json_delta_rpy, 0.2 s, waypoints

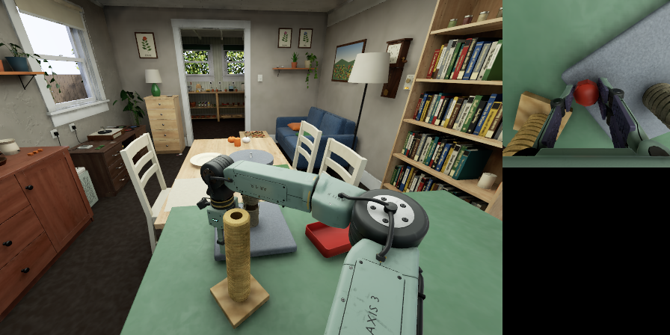R 694 181 51, 2 -4 -100, 97 -22 3, 39. Base. Camera 246 18 522, 89 18 -42, 20 -98 0

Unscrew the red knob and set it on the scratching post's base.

{"arm": {"position": {"x": -0.1, "y": 0.3, "z": -0.2}, "rotation": {"roll": 0.3, "pitch": -0.1, "yaw": 0.6}, "grip": 0.50}, "base": {"forward": 0.4, "left": 0.5, "turn_left": 0.0}}
